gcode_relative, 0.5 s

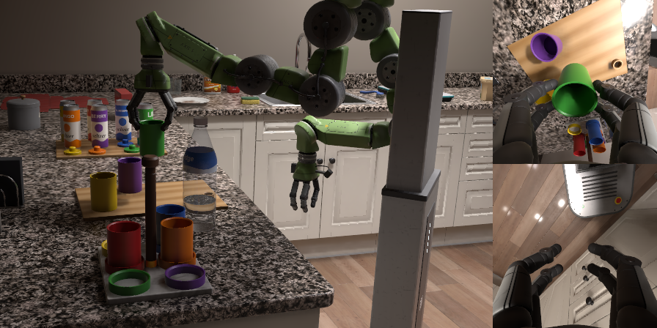R 246 -200 809, 0 0 -100, 12 99 0, 40, tips 18 -28 147, 18 28 146, -18 28 146, -18 -28 146. L 539 262 1126, -4 9 -100, -94 -35 1, 51, tips 19 34 146, 18 -33 146, -18 -35 146, -18 34 146. Base. Camera -341 1667 1471, 38 -89 -26, -92 -40 3

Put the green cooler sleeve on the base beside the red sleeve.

T1 G91 G1 X0.0 Y0.1 Z0.1 A0.0 B0.0 C0.0 S40.2
T2 G91 G1 X24.0 Y108.2 Z63.6 A-2.5 B-0.8 C4.9 S36.0
